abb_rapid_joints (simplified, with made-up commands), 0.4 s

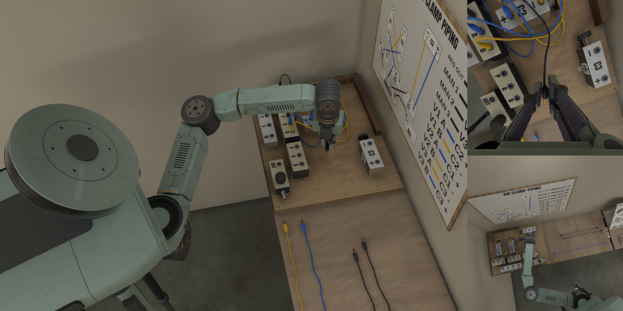R joints -53 103 81 88 86 97 -83, 796 105 139, 11 10 -99, 74 -67 1, 11. Torso joints 615. Base. Camera 244 -646 1326, 19 58 -80, 88 -45 -12
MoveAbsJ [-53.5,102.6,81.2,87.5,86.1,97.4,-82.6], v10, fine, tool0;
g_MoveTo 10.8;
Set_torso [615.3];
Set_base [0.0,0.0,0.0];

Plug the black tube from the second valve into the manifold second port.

MoveAbsJ [-77.0,99.2,72.6,106.5,98.2,82.4,-49.5], v300, fine, tool0;
g_MoveTo 0.0;
